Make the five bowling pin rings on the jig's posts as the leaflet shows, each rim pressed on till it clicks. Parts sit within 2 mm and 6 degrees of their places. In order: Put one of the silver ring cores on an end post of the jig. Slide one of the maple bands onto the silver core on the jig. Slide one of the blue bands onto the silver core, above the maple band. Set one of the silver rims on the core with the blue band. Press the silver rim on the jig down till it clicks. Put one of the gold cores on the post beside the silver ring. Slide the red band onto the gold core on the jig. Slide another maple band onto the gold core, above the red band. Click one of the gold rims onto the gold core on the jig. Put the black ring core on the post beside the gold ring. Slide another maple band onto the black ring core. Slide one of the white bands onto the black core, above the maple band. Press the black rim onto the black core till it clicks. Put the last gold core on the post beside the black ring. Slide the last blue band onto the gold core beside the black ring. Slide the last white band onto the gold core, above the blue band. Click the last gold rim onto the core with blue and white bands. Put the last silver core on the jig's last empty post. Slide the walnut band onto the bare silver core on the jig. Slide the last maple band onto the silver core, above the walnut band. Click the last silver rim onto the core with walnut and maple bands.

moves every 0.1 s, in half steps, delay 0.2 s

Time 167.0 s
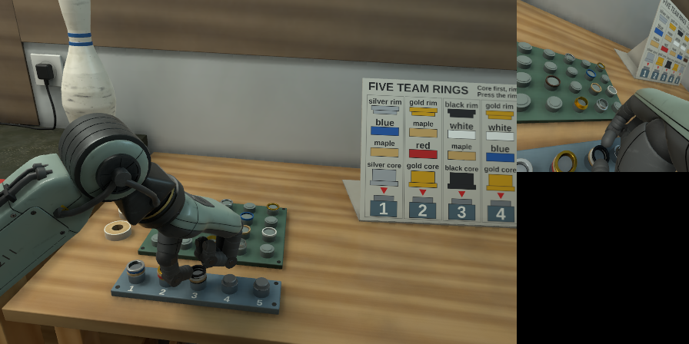C525 R483590358498600503571500570010t522535630i524573631m508554578r487551569e401571288

hold
R500500500
hold
hold
hold
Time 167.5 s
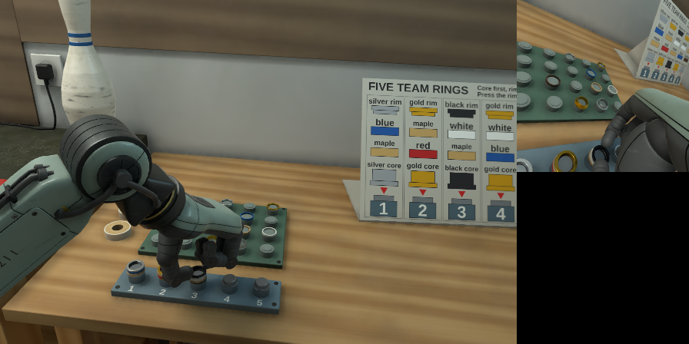C525 R483590358498600503571499570010t522535630i524573631m508554578r487551569e401571288

hold
R502502500
hold
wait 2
R500504500
R498506500
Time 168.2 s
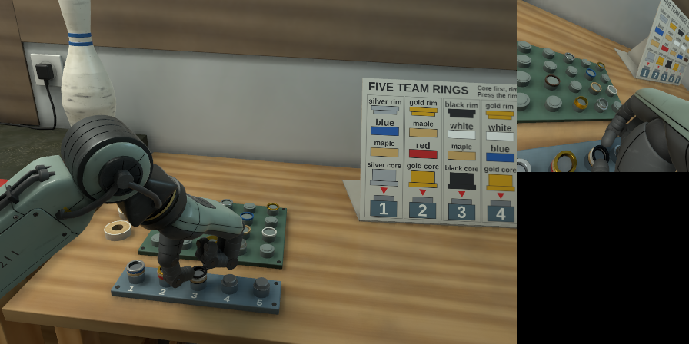C525 R483591358498600503571499570010t522535630i524573631m508554578r487551569e401571288

R498506500
R500508500
hold
R500508500
hold
hold
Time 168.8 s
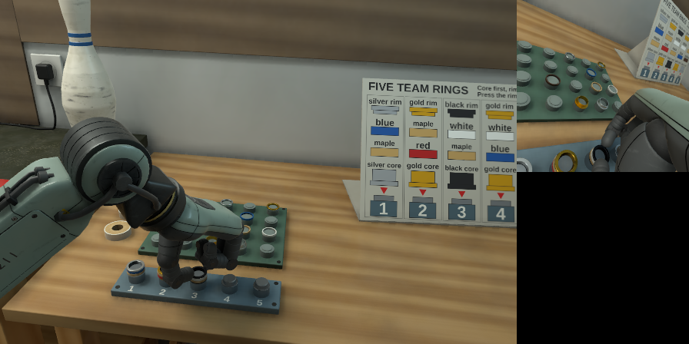C525 R483591358498600503571499570010t522535629i524574631m508554578r487551569e401571288

R500504500
R500500500
R500498500
R500496500
R500496500
R500496500
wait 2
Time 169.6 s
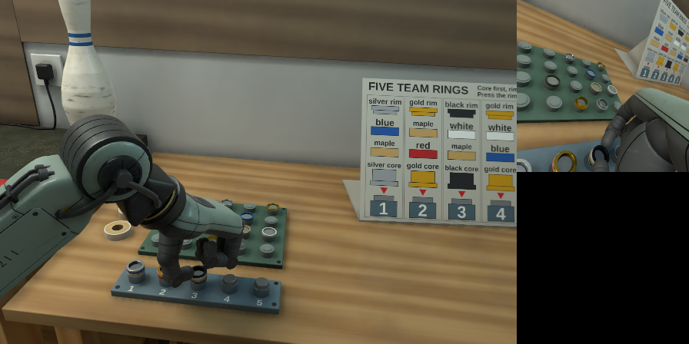C525 R483590358498600503571499570010t522535630i524573631m508554578r487551569e401571288

hold
R500502500
R500504500
R500504500
hold
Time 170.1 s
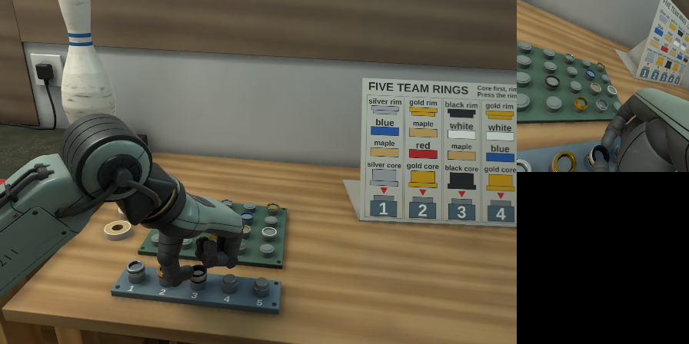C525 R483590358498600503571499570010t522535630i524573631m508554578r487551569e401571288

R500502502
hold
R500500500
hold
Rt500503498i501497498
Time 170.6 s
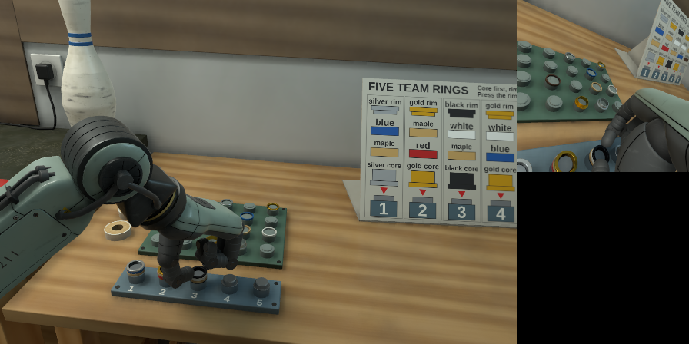C525 R483591358498600503571499570010t522535629i524573631m508554578r487551569e401571288

Rt500501499i500499499
Rt500499500i500501500
hold
Rt500498500i500501500
Rt500497500i499505500m500499503r500499503
Rt500495500i499507500m500499504
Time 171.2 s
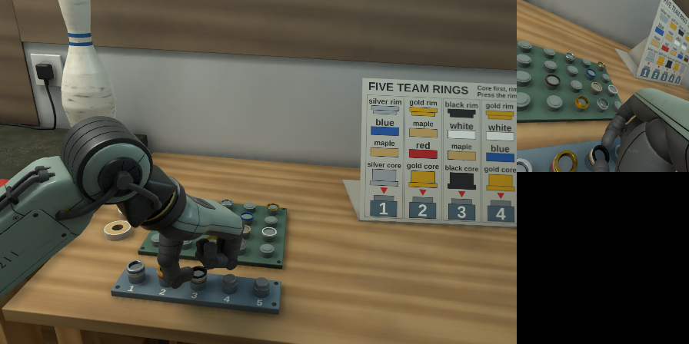C525 R483591358498600503571499570011t522534629i524574631m508554578r487551569e401571288

Rt500494500i499508499m500499506r500499506
Rt500497500m500500507r500499506
Rt501500500i500502500m500500506r500499506
Rm500500504
Rm500500503
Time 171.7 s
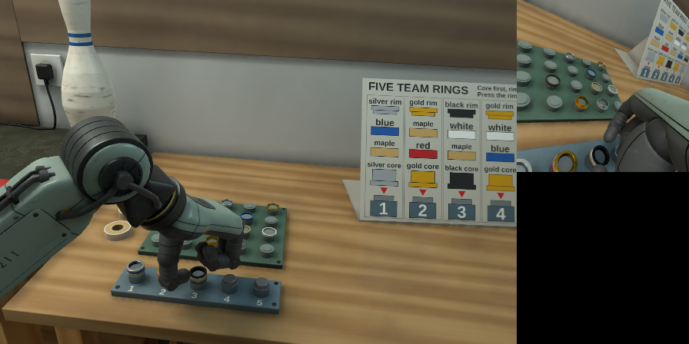C525 R483591358498600503571499570021t522528629i523583630m508552585r487549576e401571288

Rr500500501
hold
hold
R500488504
R501478508
R502478520
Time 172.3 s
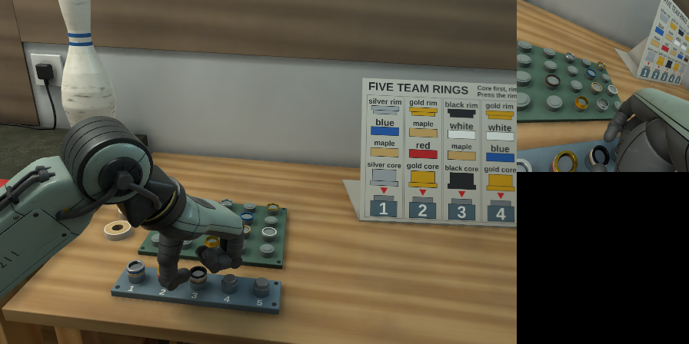C525 R483590358498600503571499570020t523529629i523583631m508552590r487548580e402571288

R503484534498500500500
R505490548498500498500
R504494560498500498500
R504498564
R504500562500500498500
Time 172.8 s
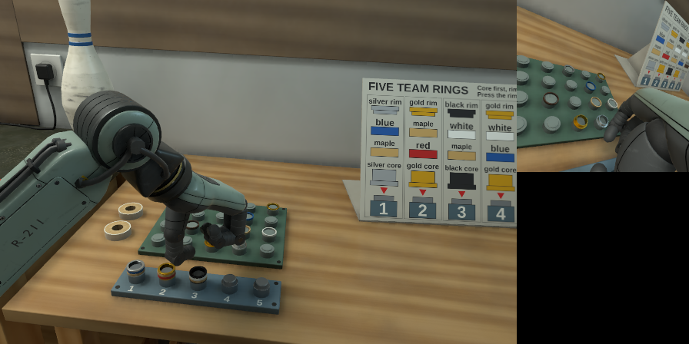C525 R484586367499600502571500570020t523529629i523583631m508552590r487548580e407571292

R503506552500500498500
R502510538500500498500
R502516524
R503518512
R500514504
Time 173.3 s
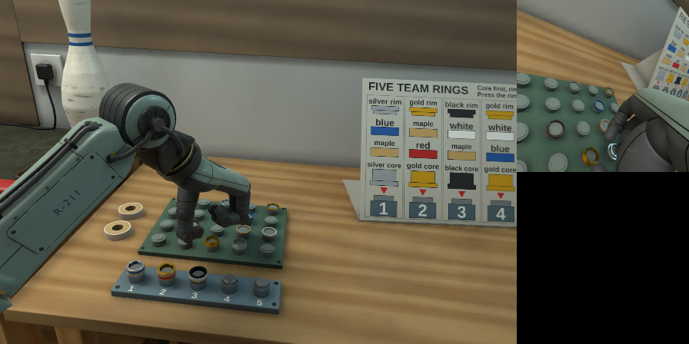C525 R485588381500600500572500570020t523529629i523583631m508552590r487548580e413570300

hold
hold
hold
R500506498
R502512498
R502514500
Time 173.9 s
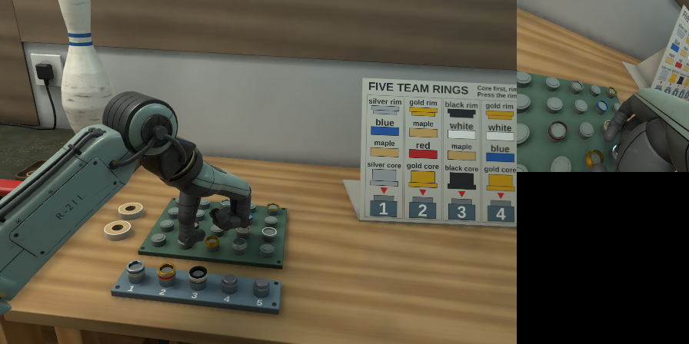C525 R486590382500600501571499570020t523529629i523583631m508552590r487548580e413570300

R500514500
hold
hold
hold
Rt499504500i500496500
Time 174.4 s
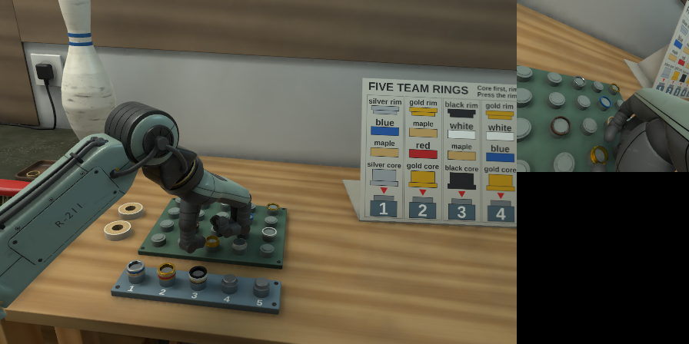C525 R486593381500600501571499570020t523529629i523583631m508552590r487548580e412570299

Rt499505500i500495500
Ri501495500
Ri501495500
Rt501502500i501495500
Ri500495500
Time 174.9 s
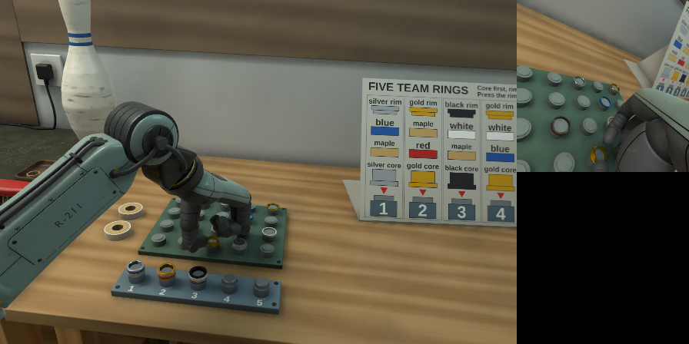C525 R486593381500600501571499570012t522534629i524577631m508552590r487548580e412570299

Rt500503500i500495500
Rt500503499i501495500
Rt500504499i501495500
Rt500499499i500499499
Rt500502498i500497498m500500498r500500499
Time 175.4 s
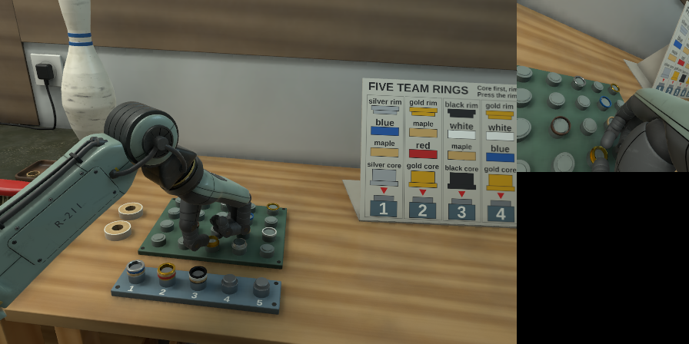C525 R486593381500600501571499570006t522537629i525571631m508552590r487548580e412570299

Rt500503498m500499496r500500496
Rt501504498i501496498
Rm500500496r500500496
Rm500500496r500500497
Rt500503499m500500496r500500497
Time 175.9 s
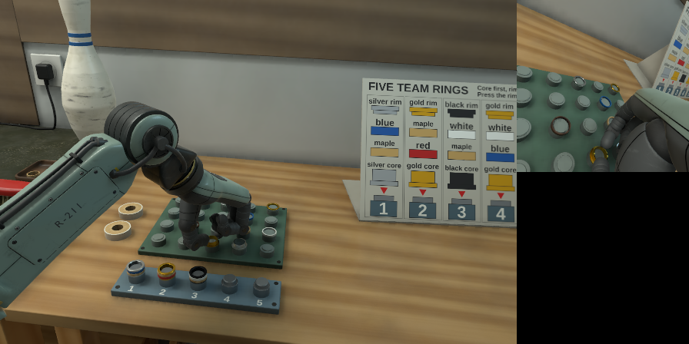C525 R486593381500600501571499570006t523537629i524571631m508552586r487548576e412570299

Rm500500496r500500497
R500498500
R500494500m500501497r500501498
R500492500
R500490498
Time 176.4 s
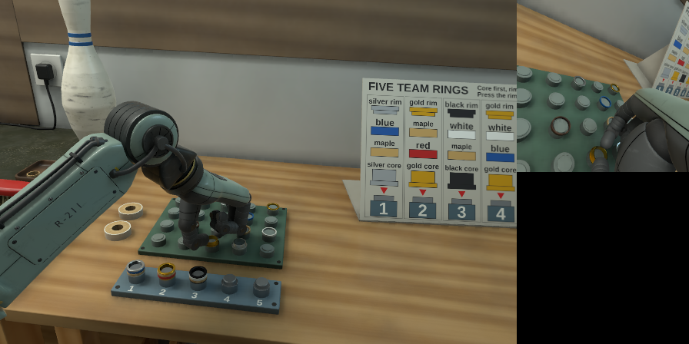C525 R486593381500600501571499570006t523536629i525571631m508552580r487549571e412570299

R502492498t500504498r499502498
R502496500
hold
hold
R500488498
R501478492
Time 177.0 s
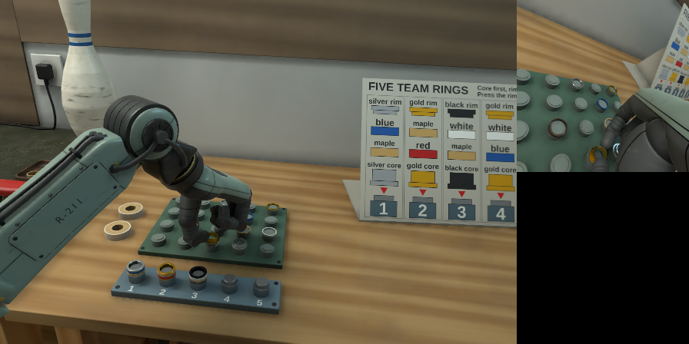C525 R486591381500600501571499570007t523536629i525571631m508553578r486551569e413570300

R508478479
R513484467
R517490452
R522496440500500502500
R524500433
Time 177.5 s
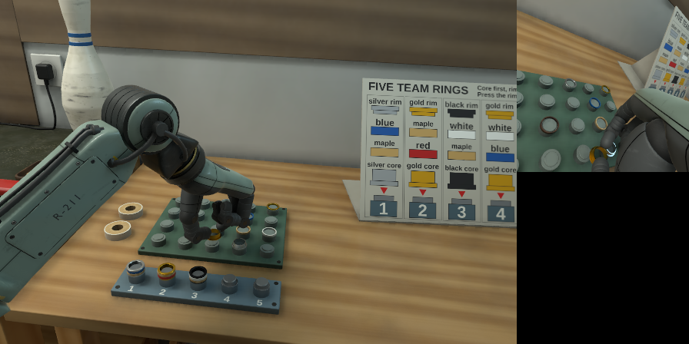C525 R487587377500600501572499570007t523537629i525571631m508553578r486551569e413570299

R524500433
R521504444
R516508458
R512514475
R507518487498500502500
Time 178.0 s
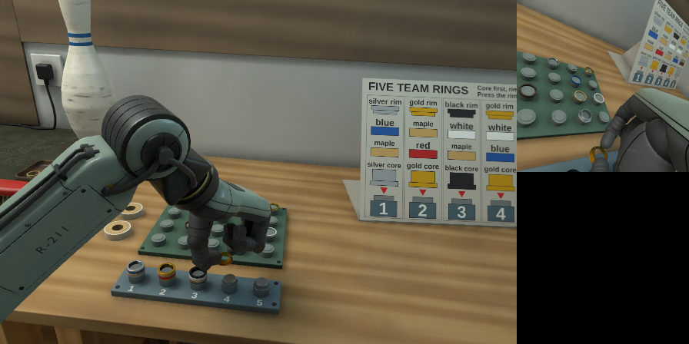C525 R494587359499600501571499570007t523537629i525571631m508553578r486551569e410571293

R504512496
hold
R500500500
hold
hold
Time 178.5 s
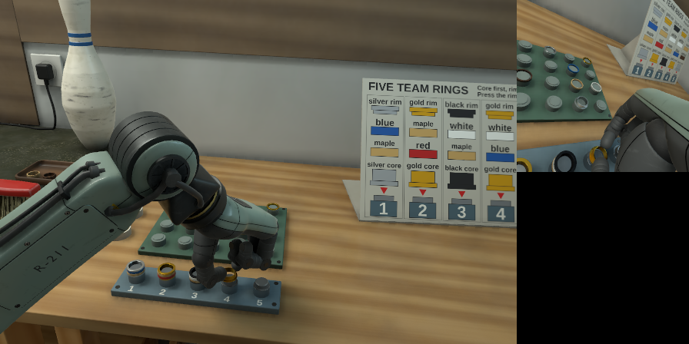C525 R495590356498600501571501570007t523537629i525571631m508553578r486551569e410571293

hold
R502500502
R502502502
R502504500
hold
R500500500
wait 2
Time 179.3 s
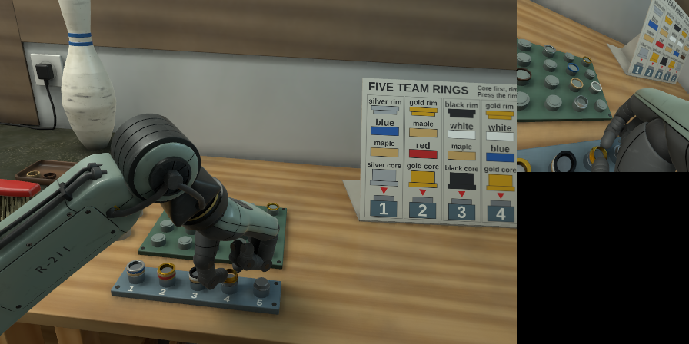C525 R495590356498600501571501570007t523537629i525571631m508553578r486551569e410571293

hold
R502502500
R502504500
R500506500
R500508500
R500508500
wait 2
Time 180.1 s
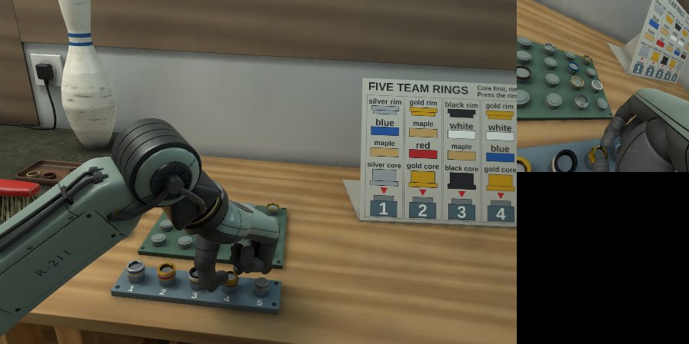C525 R496592356498600501571501570007t523537629i525571631m508553578r486551569e410571293

hold
R500502500
R500504500
hold
hold
Rt500503499i500497499
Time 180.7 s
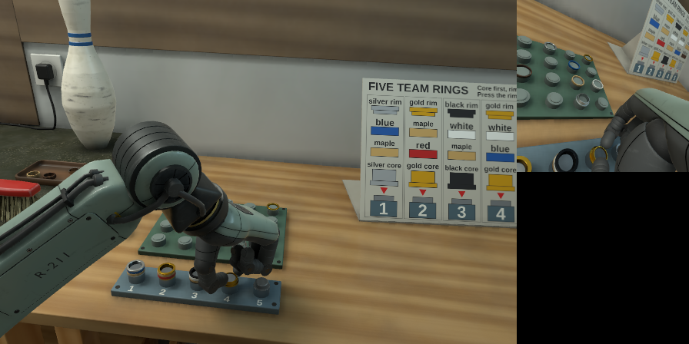C525 R496592356498600501571501570007t523536629i525571631m508553578r486551569e410571292

Rt500501500i500499500
Rt500499500i500501500
hold
Rt500499500i500502500
Rt500498500
Rt500496500i500503500
Rt500494500i499508500m500500503r500499503
Rt500494500i499510500m500499507r500499506
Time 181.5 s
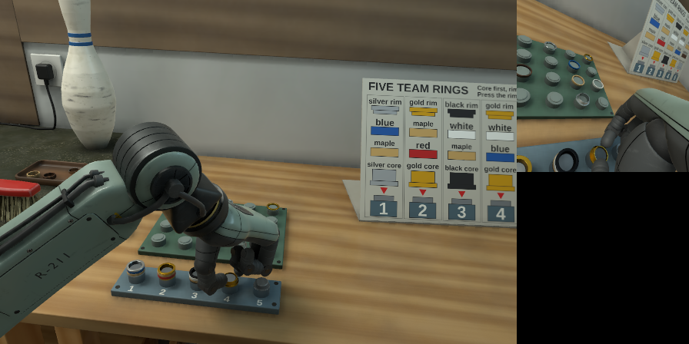C525 R496592356498600501571501570010t523534629i524573631m508553578r486551569e410571292

Rt500497500i499507500m500500507r501498508
Rt500500499m500500507
Rt500501500i499501500r500499504
Rm500500503r500499503
hold
